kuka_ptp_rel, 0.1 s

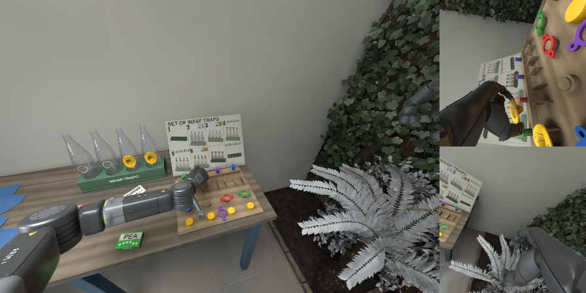R joints 126 79 -79 102 89 -100 26, 378 -441 481, 0 0 -100, 100 -8 0, 52, tips 15 13 124, 24 80 125, 7 80 125, -10 40 66, -21 39 59. L joints 60 34 -86 99 -3 -57 32, 575 110 94, 63 38 -68, -64 75 -18, 33, tips 15 -14 124, 15 -81 125, 7 -44 63, -10 -42 56, -22 -41 51. Torso joints 357. Base. Head 0 36. Camera 82 -2 644, 81 0 -59, 0 -100 0

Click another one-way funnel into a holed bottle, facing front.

R: GRIP(51.7)
L: PTP_REL {A1 -1.38, A2 0.92, A3 1.79, A4 0.77, A5 -1.63, A6 -1.07, A7 3.08}
L: GRIP(18.2)
